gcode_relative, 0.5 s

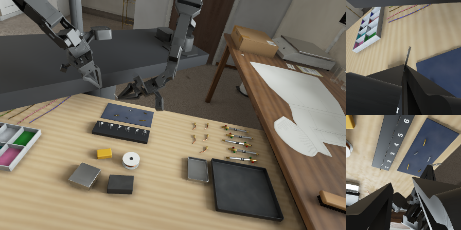R 310 -144 196, 19 47 -86, -98 16 -13, 22. L 290 -48 95, -32 -80 -51, -34 60 -73, 2. Camera 820 -384 558, -49 61 -63, 65 73 21

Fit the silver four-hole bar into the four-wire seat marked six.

T1 G91 G1 X-6.7 Y32.9 Z-20.0 A-9.4 B-10.3 C32.5 S22.4
T2 G91 G1 X18.6 Y-4.2 Z20.8 A-11.1 B-9.6 C6.5 S0.0
